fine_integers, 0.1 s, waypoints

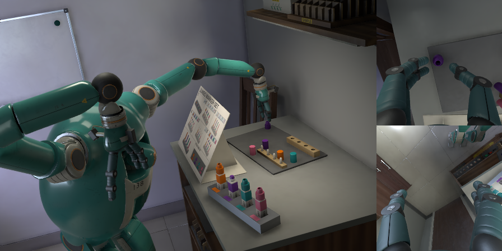R 307 -314 346, 0 0 -100, 0 100 0, 126, tips 0 -75 146, 12 74 147, -12 74 147. L 399 760 72, 11 8 -99, 52 -85 -1, 40, tips 0 29 145, 12 -28 147, -12 -28 147. Base. Camera 861 -1082 832, -40 84 -37, 92 37 -14
30682,-31449,34597,-8,31393,37,12610,0,-7489,14558,1152,7363,14674,-1151,7363,14674,39944,76026,7173,-29723,-8333,-1977,3977,0,2868,14526,1151,-2841,14651,-1151,-2797,14676,0,0,0

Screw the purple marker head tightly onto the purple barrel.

30615,-31387,34606,-9,31392,37,12610,0,-7487,14560,1151,7360,14675,-1151,7360,14675,39943,76026,6673,-29708,-8291,-1988,3623,0,2568,14526,1152,-2641,14650,-1152,-2497,14676,-5,9,1
